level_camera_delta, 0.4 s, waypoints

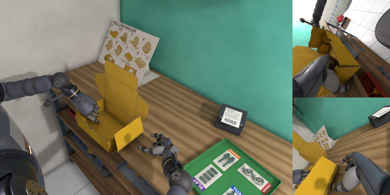R 43 612 510, -78 30 55, 59 8 80, 46, tips 15 4 124, 15 87 125, 7 43 74, -10 41 67, -22 39 59. L -216 662 684, 24 90 36, -73 -8 68, 40, tips 14 -8 124, 14 -82 125, 6 -43 70, -10 -41 62, -21 -39 56. Base. Camera 1501, 4 61 79, 100 -6 0

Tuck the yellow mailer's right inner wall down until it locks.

R500504494515490469483t500511499i500492500m500500500r500500500l500500500 L500512502502498503481t502492500i502507500m500500499r500499499l500499500 B500500500
